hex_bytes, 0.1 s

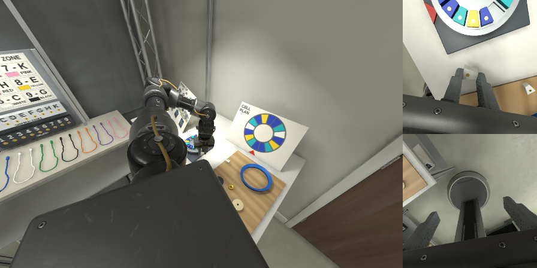R 268 387 -66, 0 100 0, 39 0 -92, 110. L 6 615 536, -8 99 7, 98 6 17, 24. Base. Head 67 41. Camera 719, 0 66 75, 100 0 0

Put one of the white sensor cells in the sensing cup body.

80080080080080080000092675780281881C99AD80800800800800800
